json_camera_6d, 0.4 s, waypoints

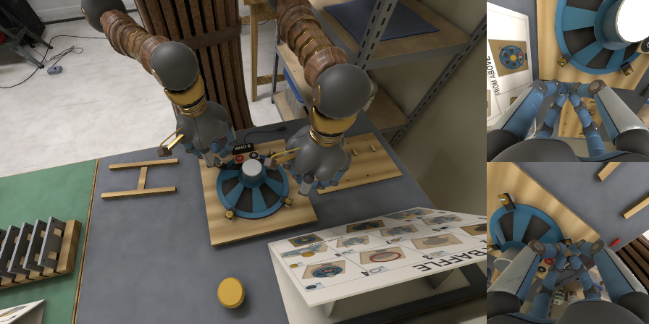R -77 -22 656, 16 53 84, -9 -83 54, 17, tips 0 -18 179, 18 0 179, 0 18 178, -18 0 179. L 161 49 596, 4 56 83, -91 -33 26, 9, tips 0 15 178, 15 0 178, 0 -14 178, -15 0 178. Base. Camera 621, -4 -56 -83
{"right": {"position": [-0.077, -0.022, 0.656], "rotation": [-0.983, 0.164, 0.084, -0.093, -0.835, 0.543], "gripper": 0.017, "thumb": [0.000, -0.018, 0.179], "index": [0.018, 0.000, 0.179], "middle": [0.000, 0.018, 0.178], "ring": [-0.018, 0.000, 0.179]}, "left": {"position": [0.161, 0.049, 0.596], "rotation": [-0.419, 0.764, -0.490, -0.907, -0.328, 0.265], "gripper": 0.009, "thumb": [0.000, 0.015, 0.178], "index": [0.015, 0.000, 0.178], "middle": [0.000, -0.014, 0.178], "ring": [-0.015, 0.000, 0.178]}, "base": [0.000, 0.000, 0.000]}

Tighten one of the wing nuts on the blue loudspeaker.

{"right": {"position": [-0.077, -0.022, 0.656], "rotation": [-0.983, 0.164, 0.084, -0.093, -0.835, 0.543], "gripper": 0.017, "thumb": [0.000, -0.018, 0.179], "index": [0.018, 0.000, 0.179], "middle": [0.000, 0.018, 0.179], "ring": [-0.018, 0.000, 0.179]}, "left": {"position": [0.127, 0.066, 0.579], "rotation": [0.066, 0.827, -0.558, -0.997, 0.077, -0.005], "gripper": 0.000, "thumb": [0.000, 0.011, 0.177], "index": [0.009, 0.000, 0.175], "middle": [-0.001, -0.008, 0.175], "ring": [-0.010, 0.000, 0.175]}, "base": [0.000, 0.000, 0.000]}
